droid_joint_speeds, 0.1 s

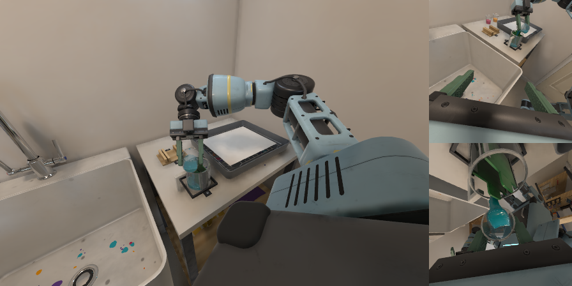R joints -21 117 51 94 -28 96 76, 420 -315 142, -47 58 -67, -78 -63 0, 49. L joints 76 30 -17 126 -90 86 -11, 448 86 165, 14 -86 -50, -99 -17 1, 110. Torso joints 332. Base. Head -58 32. Camera 186 -76 405, 46 -72 -52, -84 -54 0

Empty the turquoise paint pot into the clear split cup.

[-0.27, 0.09, -0.01, -0.37, 0.49, 0.29, -0.22, 0.58, 0.00, 0.00, 0.00, 0.00, 0.00, 0.00, 0.00, 0.00, -0.001, 0.000, 0.000, 0.00, 0.00, 0.00]
